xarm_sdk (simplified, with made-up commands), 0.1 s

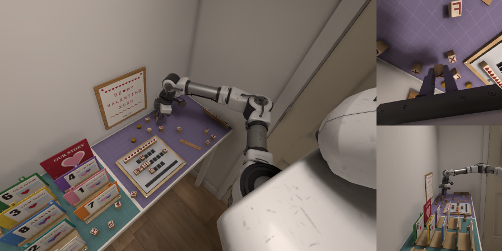R 801 -13 57, 7 20 -98, -95 31 0, 19. Base. Camera 218 287 780, 50 -43 -75, -52 -85 14
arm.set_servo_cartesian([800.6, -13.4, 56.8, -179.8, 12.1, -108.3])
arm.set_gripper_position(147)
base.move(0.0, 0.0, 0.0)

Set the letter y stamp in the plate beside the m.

arm.set_servo_cartesian([762.5, 6.0, 90.5, -180.3, 11.8, -127.8])
arm.set_gripper_position(0)
base.move(-0.2, -0.1, 0.0)
